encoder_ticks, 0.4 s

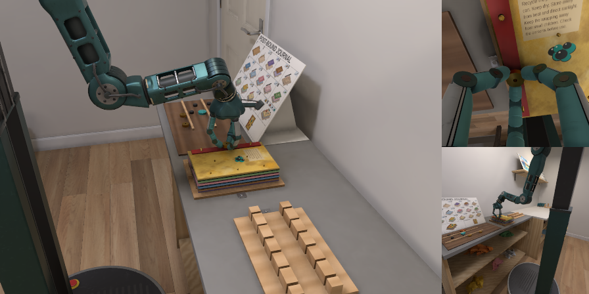R joints 5 9 93 32 -78 126, 475 23 75, -1 -1 -100, -66 -76 1, 18, tips 0 -17 152, 15 9 151, -15 9 152. Torso joints 785. Base. Camera 212 -948 630, 21 84 -49, 97 -25 0
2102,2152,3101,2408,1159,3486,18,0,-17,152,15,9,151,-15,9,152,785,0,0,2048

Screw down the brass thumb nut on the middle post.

2029,2102,3166,2123,1324,3975,22,0,-20,152,16,9,151,-16,9,152,785,0,0,2048
